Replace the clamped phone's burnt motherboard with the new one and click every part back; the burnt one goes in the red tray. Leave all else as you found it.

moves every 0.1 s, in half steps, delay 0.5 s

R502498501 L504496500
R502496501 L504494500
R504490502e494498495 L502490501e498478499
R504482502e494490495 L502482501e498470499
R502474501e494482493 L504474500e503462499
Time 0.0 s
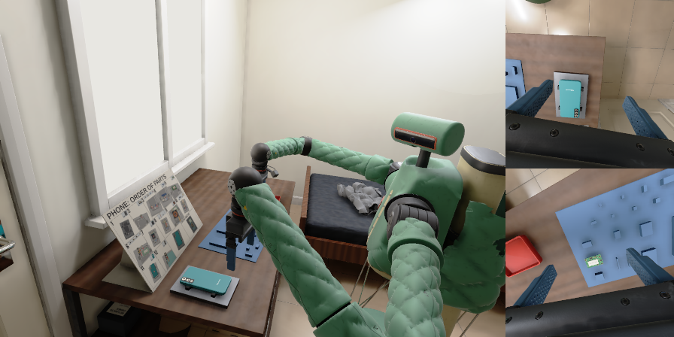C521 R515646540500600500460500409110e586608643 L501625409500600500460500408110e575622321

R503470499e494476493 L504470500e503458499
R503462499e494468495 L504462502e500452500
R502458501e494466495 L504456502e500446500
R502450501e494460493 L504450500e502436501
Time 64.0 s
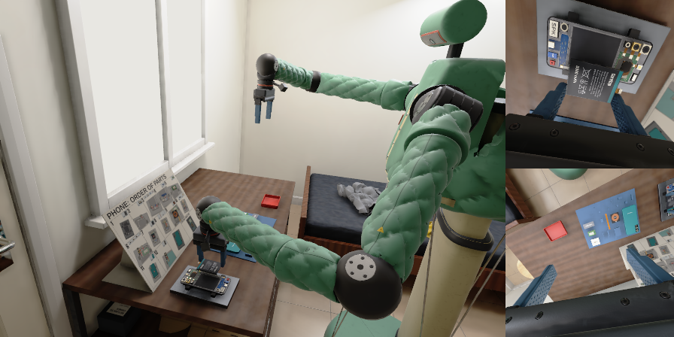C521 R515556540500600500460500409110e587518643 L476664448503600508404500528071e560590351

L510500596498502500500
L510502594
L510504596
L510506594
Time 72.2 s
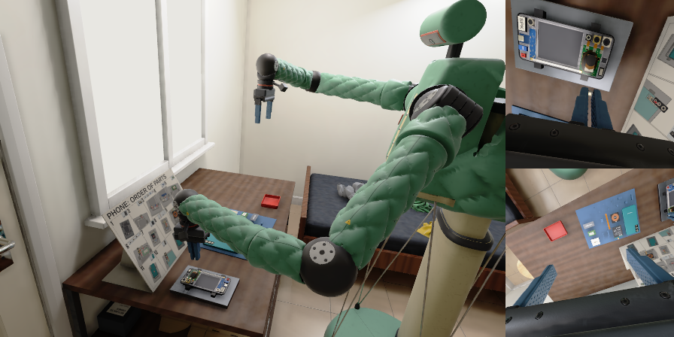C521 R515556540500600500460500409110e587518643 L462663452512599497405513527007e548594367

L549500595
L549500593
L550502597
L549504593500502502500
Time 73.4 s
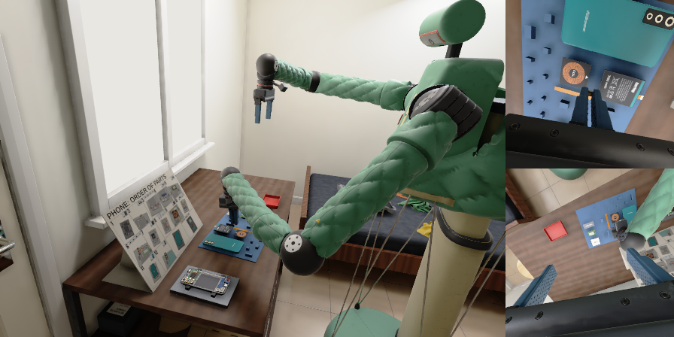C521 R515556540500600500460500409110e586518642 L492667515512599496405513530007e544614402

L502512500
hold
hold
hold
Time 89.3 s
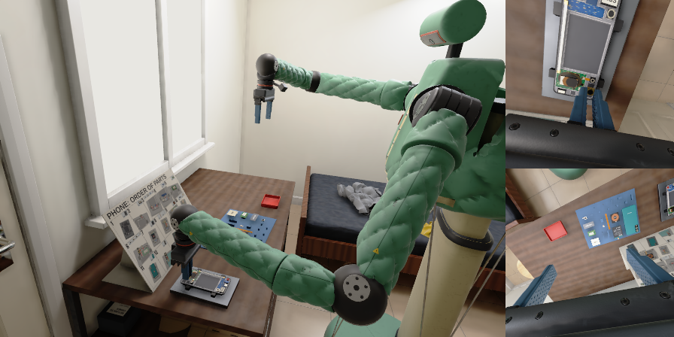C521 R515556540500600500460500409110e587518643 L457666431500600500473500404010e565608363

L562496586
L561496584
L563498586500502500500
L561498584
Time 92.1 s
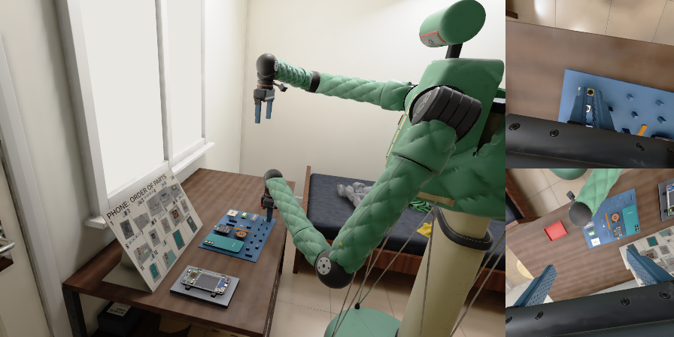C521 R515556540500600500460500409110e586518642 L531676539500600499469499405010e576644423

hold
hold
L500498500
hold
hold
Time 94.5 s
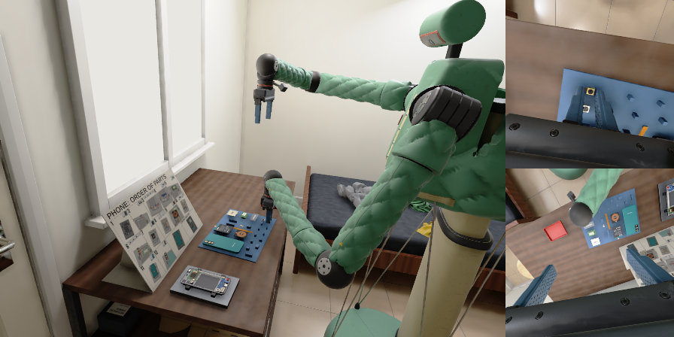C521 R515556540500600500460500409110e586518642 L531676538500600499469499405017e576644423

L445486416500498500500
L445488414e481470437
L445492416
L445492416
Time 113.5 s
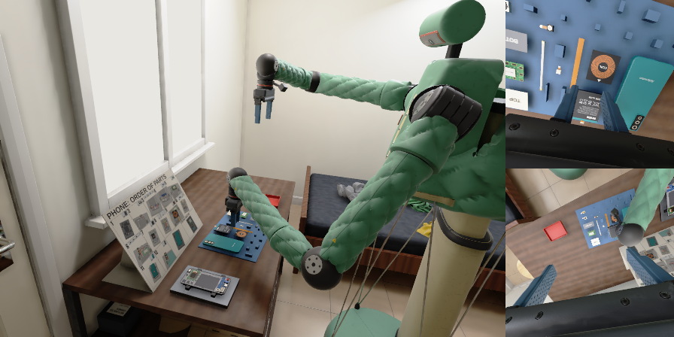C521 R515556540500600500460500409110e586518642 L490666510500600500470500405036e560631408

L462496410
L465498412
L462496410
L465498414500498500500
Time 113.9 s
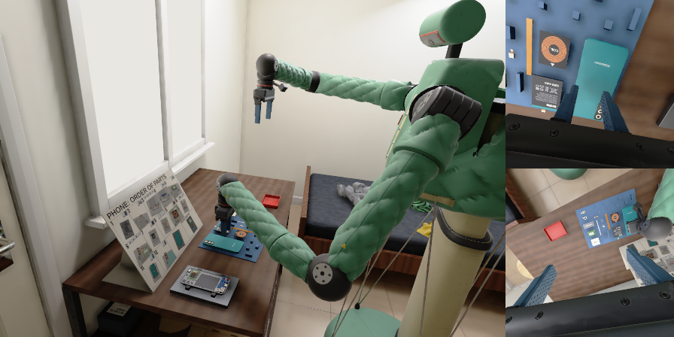C521 R515556540500600500460500409110e586518642 L482665490500600500471500404036e561626394

L465498412
L465500414
L466502416
L470504425500498502500e495478479
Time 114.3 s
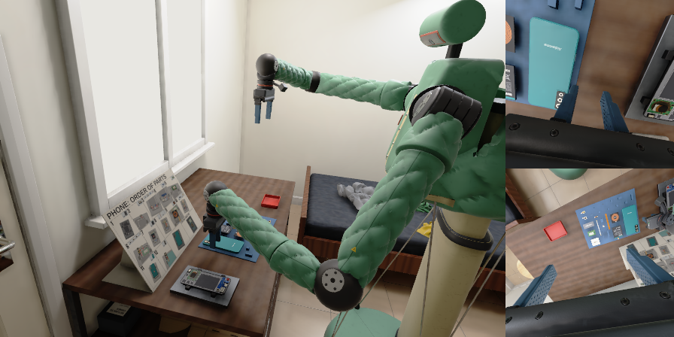C521 R515556540500600500460500409110e586518642 L474665471500600500471500404036e562620382

L477508438e494484485
L484512461
L493512481
L499506496
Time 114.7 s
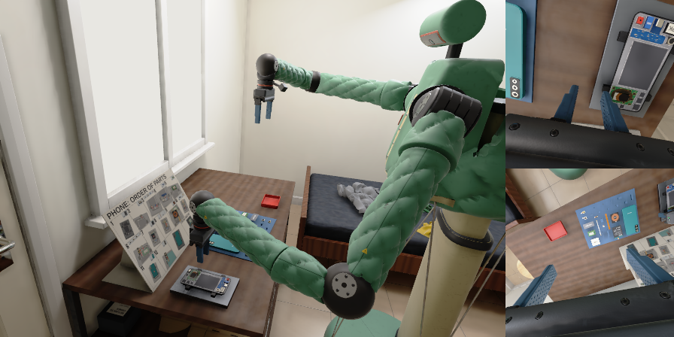C521 R515556540500600500460500409110e586518643 L465666451500600500472500404036e564614371

hold
hold
hold
hold
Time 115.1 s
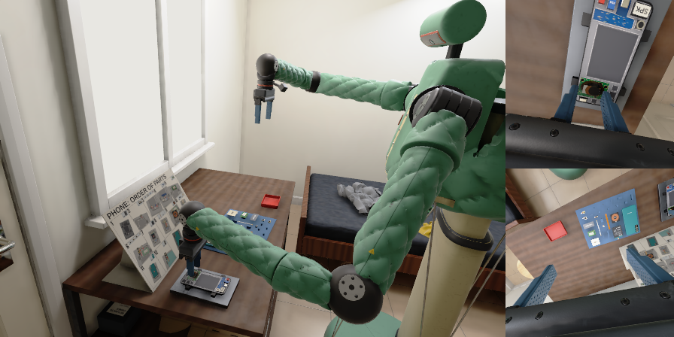C521 R515556540500600500460500409110e587518643 L461669439500600500473500404036e564610366

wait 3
L504498501
L504502501
L502504501
L502504501
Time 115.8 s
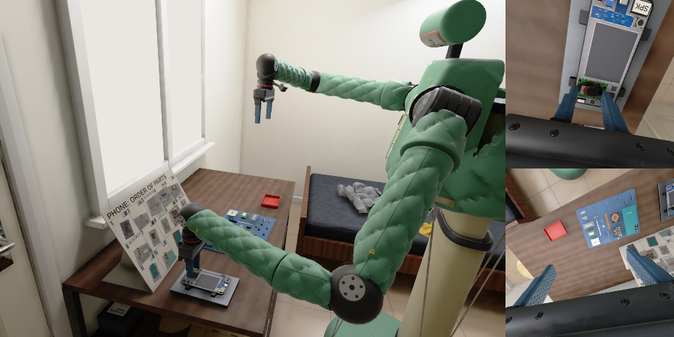C521 R515556540500600500460500409110e586518643 L460670439500600500473500404036e565611366

L502502500
L502500500
hold
hold
hold
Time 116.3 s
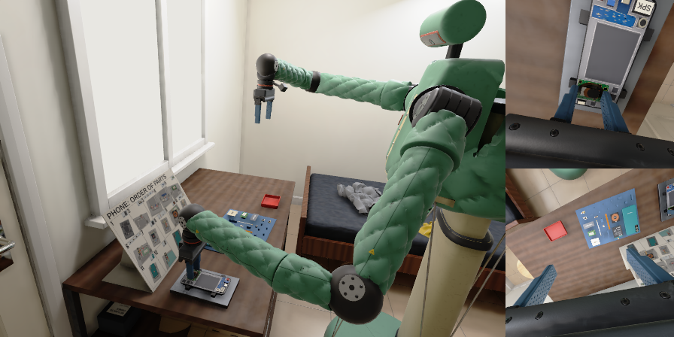C521 R515556540500600500460500409110e587518643 L461671439500600500473500404036e565611366

L504496501500500500475
hold
hold
hold
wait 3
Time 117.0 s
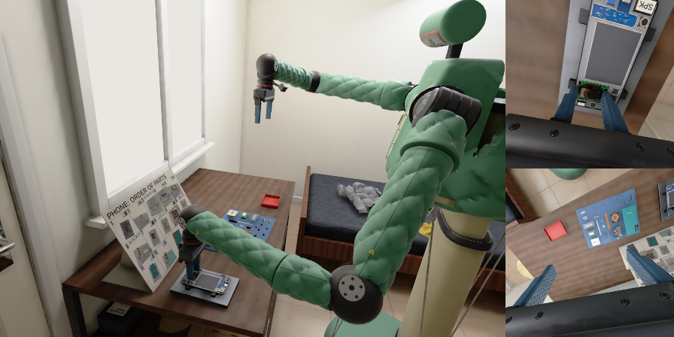C521 R515556540500600500460500409110e587518643 L461672439500600500473500404036e565611366

hold
L502482501
L502468501
L502462501
L506468507
L517476529
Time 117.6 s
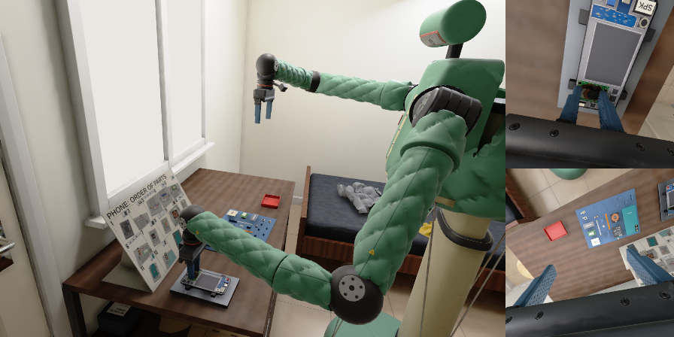C521 R515556540500600500460500409110e587518643 L461672439500600500473500404027e565611366

L531488552
L540494575498498500500
L547494587
L551494593
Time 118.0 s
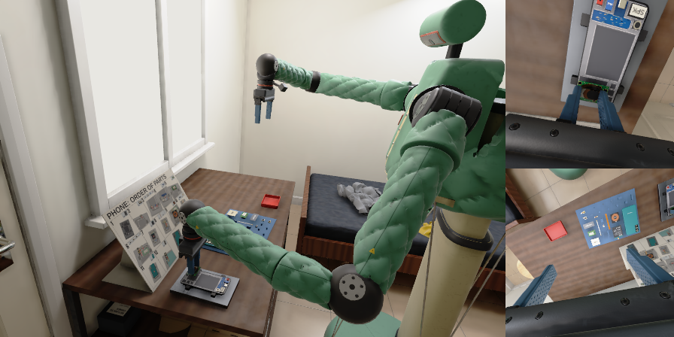C521 R515556540500600500460500409110e587518643 L461666439500600500473500404027e564610365

L551494593
L548494589
L548496591502498500500
L548498589
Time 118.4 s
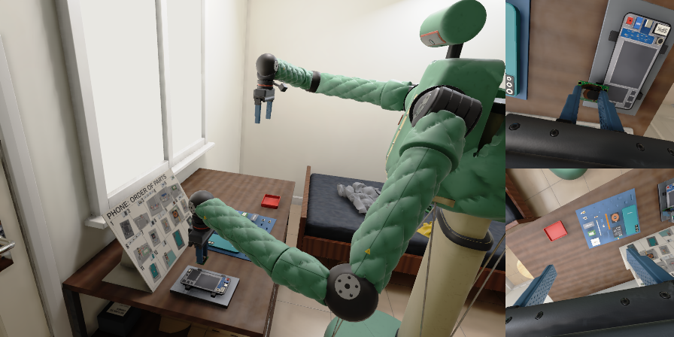C521 R515556540500600500460500409110e587518643 L467664452499600499474499404027e564612369

L551498593
L550498591
L550498591
L548496591
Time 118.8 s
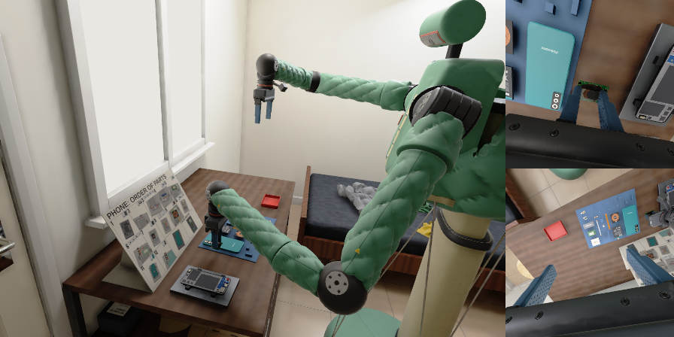C521 R515556540500600500460500409110e586518643 L477663472499600499474499403027e563619378

L550498591
L550500591500498500500
L550498591
L548498591
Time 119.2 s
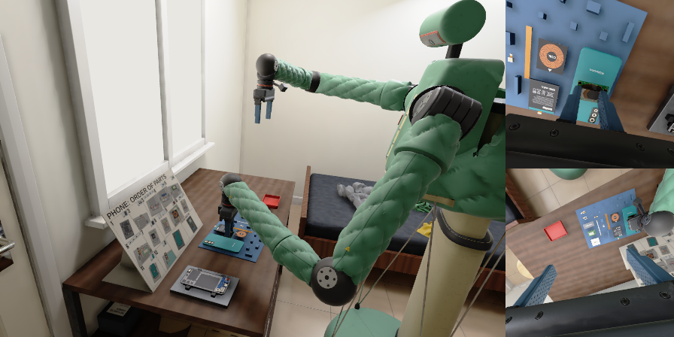C521 R515556540500600500460500409110e586518642 L488664493500600500475500403027e563626391

L548500589
L548500589e498512579
L550500591e498510579
L550500591
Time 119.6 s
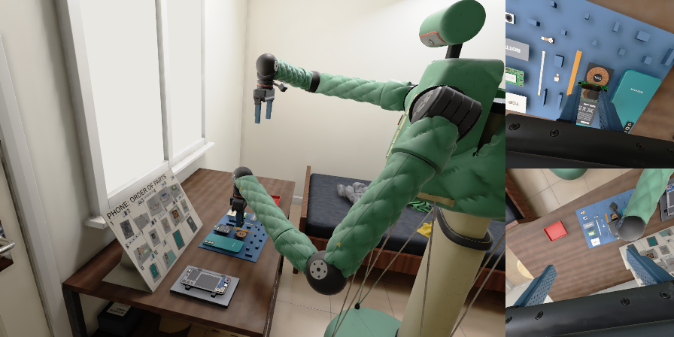C521 R515556540500600500460500409110e586518642 L498664513500600500476500403027e563632405

L550500589500498500500
L548500591
L548500591
L548502591
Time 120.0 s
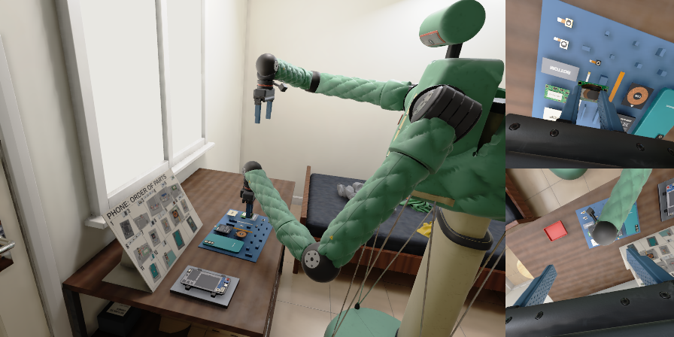C521 R515556540500600500460500409110e586518642 L508665533500600500476500403027e563636421

L547502587
L549504587
L550504589e509496582
L544504582502498500500e508492576
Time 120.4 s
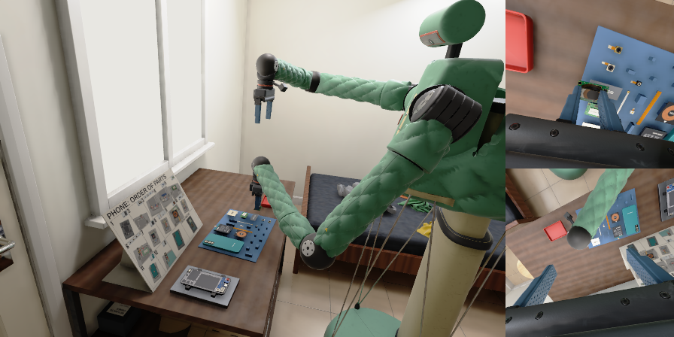C521 R515556540500600500460500409110e586518642 L518665553500600499476499403027e565639438

L540506573
L532512556
L521514536
L512510516
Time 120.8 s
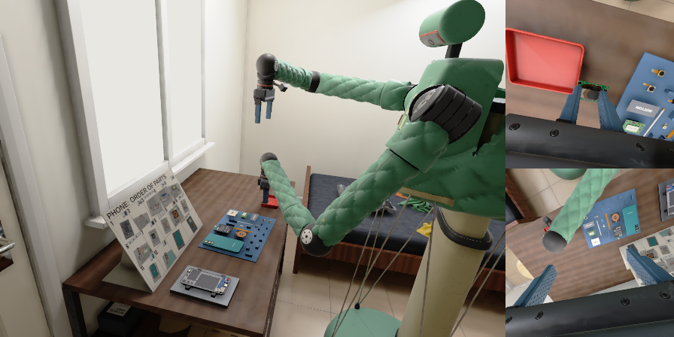C521 R515556540500600500460500409110e586518642 L529667573500600499476499403027e568641455

L505506503
hold
L499498496
hold
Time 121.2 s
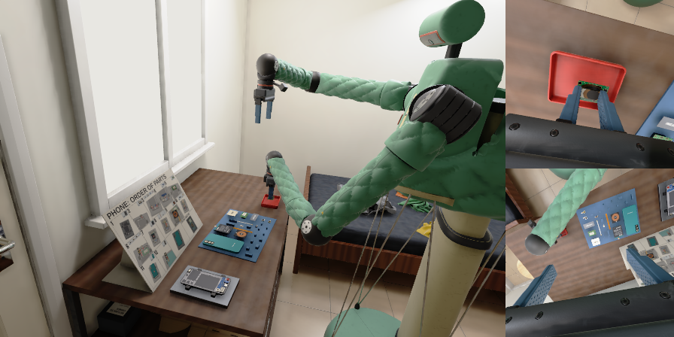C521 R515556541500600500460500409110e586518642 L536670588500600500477500403027e571640469

hold
hold
hold
L501498496
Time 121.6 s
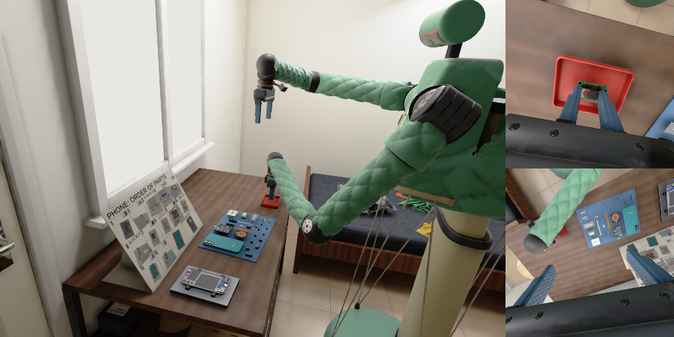C521 R515556540500600500460500409110e586518642 L537671590500600500477500403027e572640471

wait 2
L499496496
hold
L501496498
L501502498
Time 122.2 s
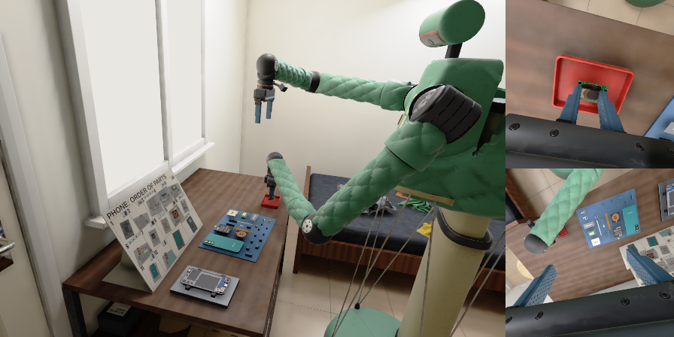C521 R515556541500600500460500409110e586518642 L537671590500600500477500403027e572640471

L501510498
L501514498
L501516498
L501516498
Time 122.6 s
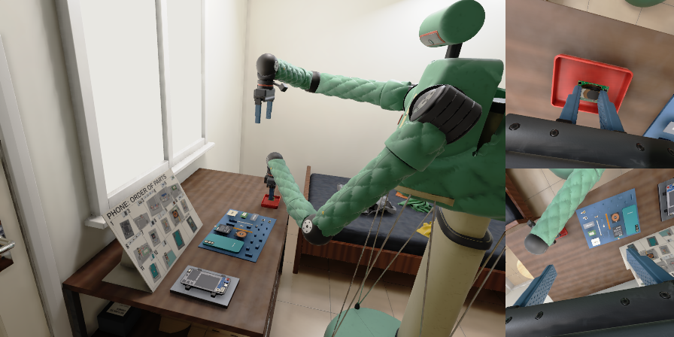C521 R515556541500600500460500409110e586518642 L536671589500600500477500403027e572640470

L501516498
L500512498
L500506498
hold
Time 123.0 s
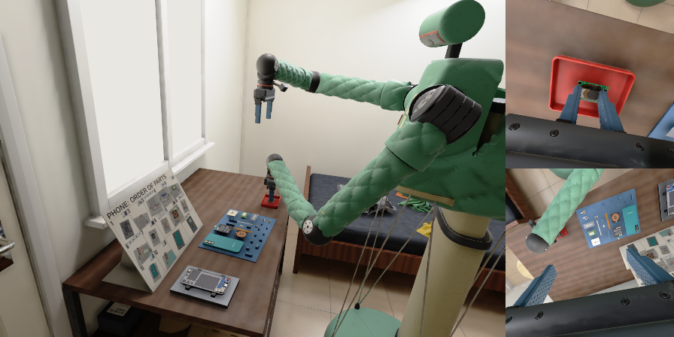C521 R515556541500600500460500409110e586518642 L536674589500600500477500403027e573640470

hold
L501498498500500500510
L501498498500500500509
hold
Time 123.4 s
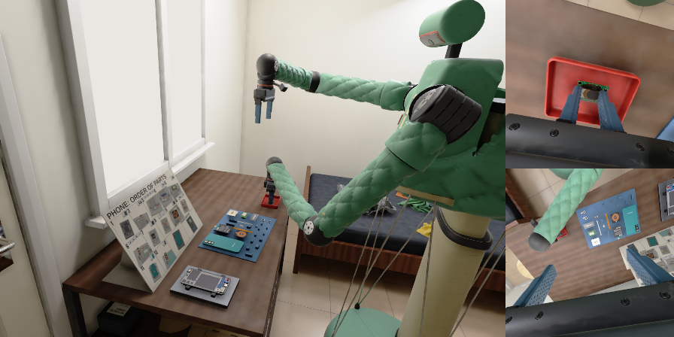C521 R515556541500600500460500409110e586518642 L536678589500600500477500403027e574641470

hold
L502490500
L502476500
L496462493
L488450482500502500500
L474452467
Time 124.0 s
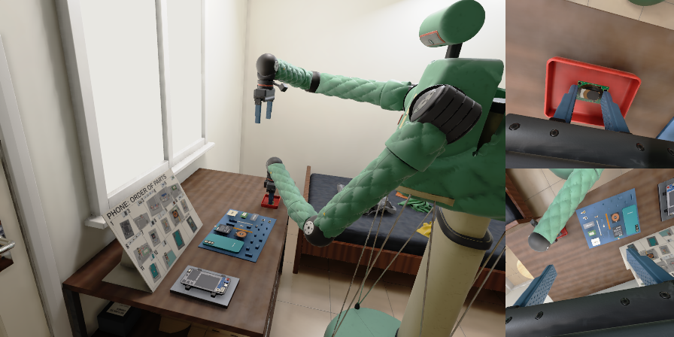C521 R515556541500600500460500409110e586518642 L536678589500600500477500403037e574641470

L457464449500504500500e464486469
L448480436500504500500e461486456
L440486430
L442490429500504500500
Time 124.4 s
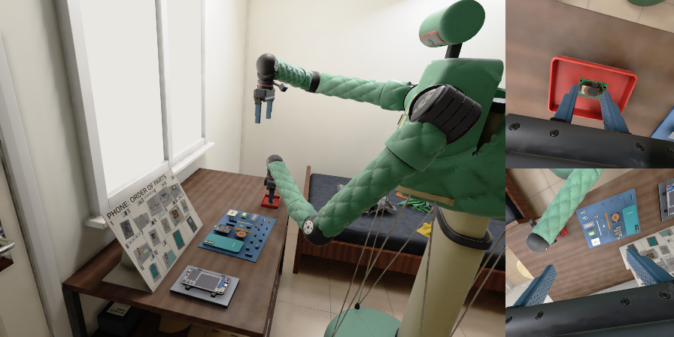C521 R515556541500600500460500409110e586518642 L536674589500600500477500403036e573641470

L443494431
L443498433500504500500
L445500433
L443506431498502500500
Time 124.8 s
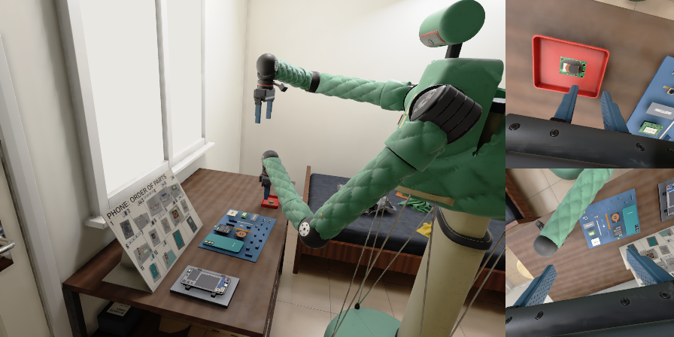C521 R515556540500600500460500409110e586518642 L528666579500600500475500403036e567639462

L446512435498504500500
L455516447500504500500
L468522462
L485522479500502500500
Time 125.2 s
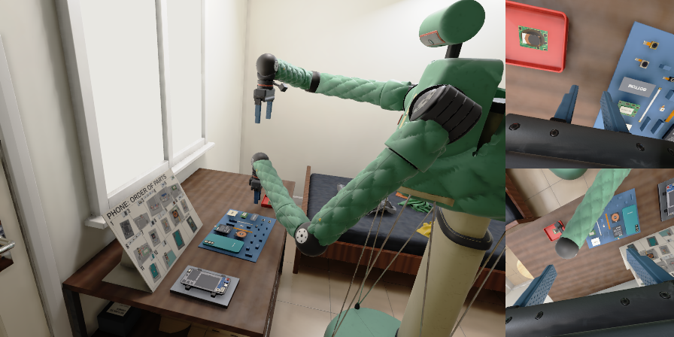C521 R515556540500600500460500409110e586518642 L515665564500600500472500404036e562637450

L496514493
L502506500
hold
hold
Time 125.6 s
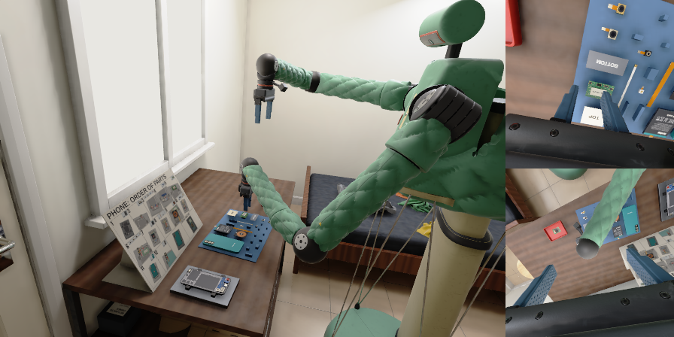C521 R515556540500600500460500409110e586518642 L503668550500600500470500405036e559635439

hold
hold
hold
L505498503
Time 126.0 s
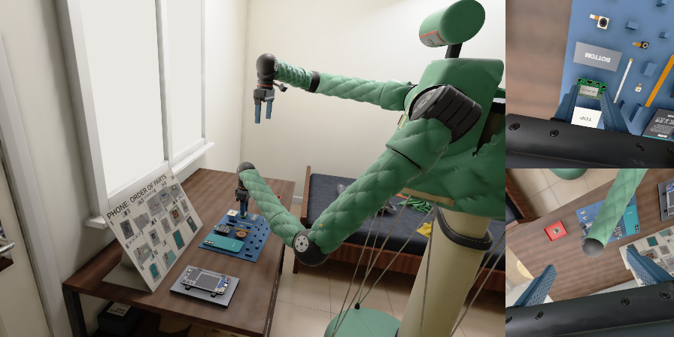C521 R515556540500600500460500409110e586518642 L500672547500600500469500405036e559635437

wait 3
L502500501
L502504501
L502506501
L502506500
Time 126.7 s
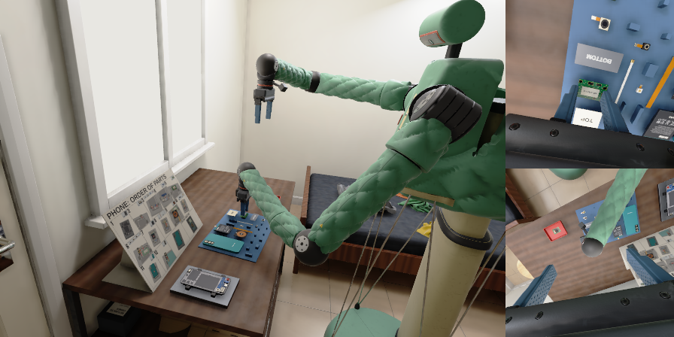C521 R515556540500600500460500409110e586518642 L501672548500600500469500405036e559635437

L502504500
hold
L502498500500500502500
hold
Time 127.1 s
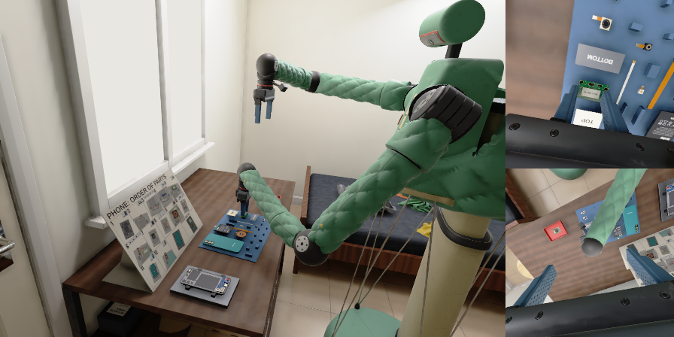C521 R515556540500600500460500409110e586518642 L501673548500600500469500405036e559635437

hold
hold
L502498500500500500475
hold
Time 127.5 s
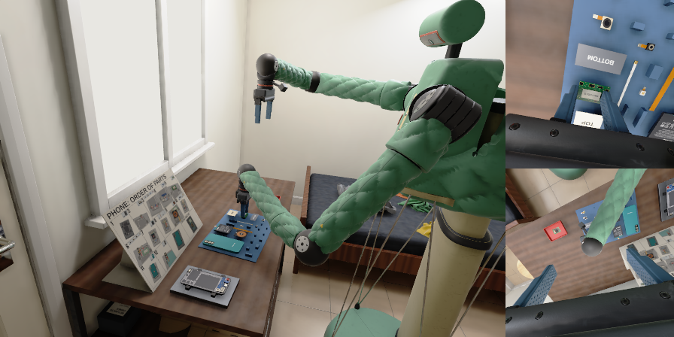C521 R515556540500600500460500409110e586518642 L501675548500600500469500405036e560636437

hold
hold
hold
hold
L502484500
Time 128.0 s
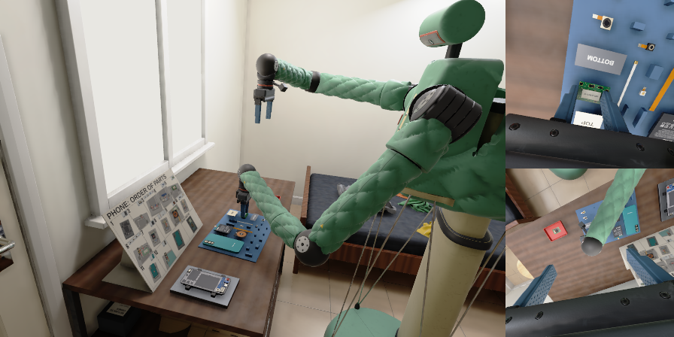C521 R515556540500600500460500409110e586518642 L501675548500600500469500405035e560636437

L499470496
L492466475e481486488
L485468452
L474474424
L467480405
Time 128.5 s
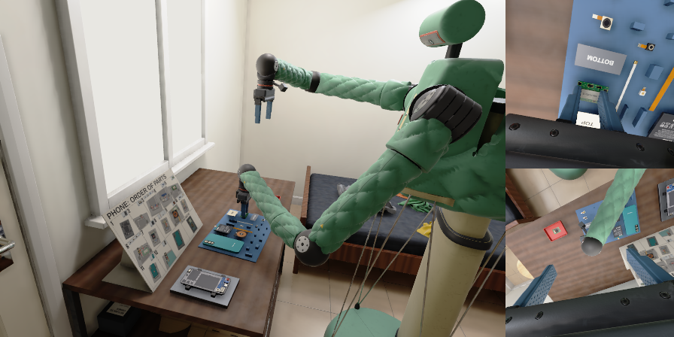C521 R515556540500600500460500409110e586518642 L501674548500600500469500405027e560636437

L464486400500498500500
L462488398
L464492402
L464492400498498500500
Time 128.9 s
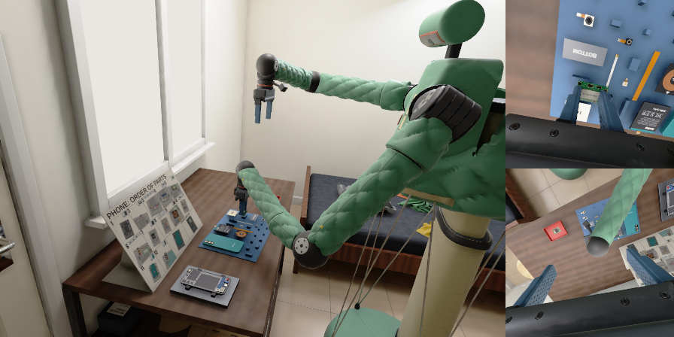C521 R515556540500600500460500409110e586518642 L498668541499600500469500405027e558634432

L462492400
L464494402
L466496399500498500500
L463496398
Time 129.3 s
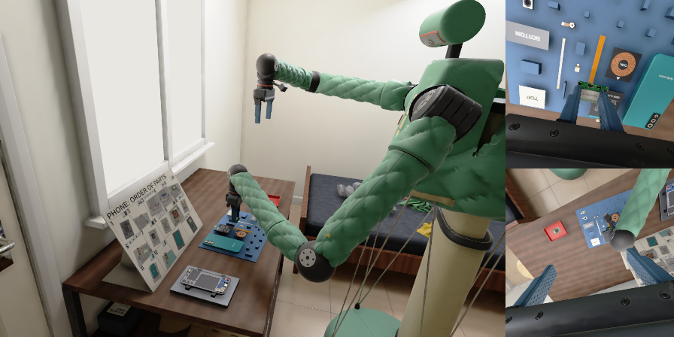C521 R515556540500600500460500409110e586518642 L490666518499600500469500405027e558631415

L464496400
L465496404
L464498402498498500500e496468450
L463500398
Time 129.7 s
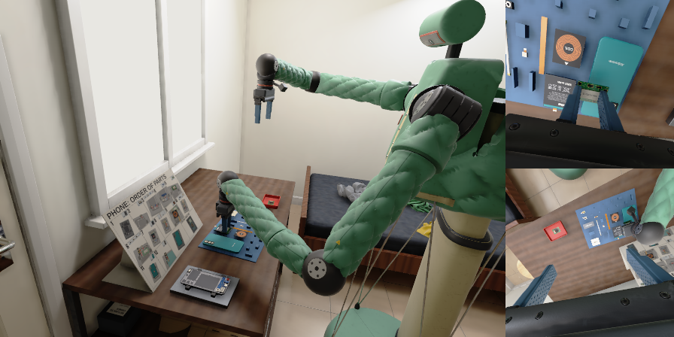C521 R515556540500600500460500409110e586518642 L482665496500600500470500404027e559627399

L462500400
L464500402500498500500
L468502407
L473504422
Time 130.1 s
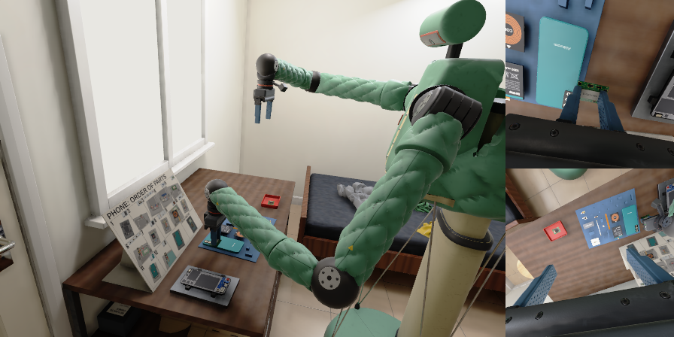C521 R515556540500600500460500409110e586518642 L474665474500600500471500404027e561621384

L478508442
L486512458
L495510481500498500500
L501506494
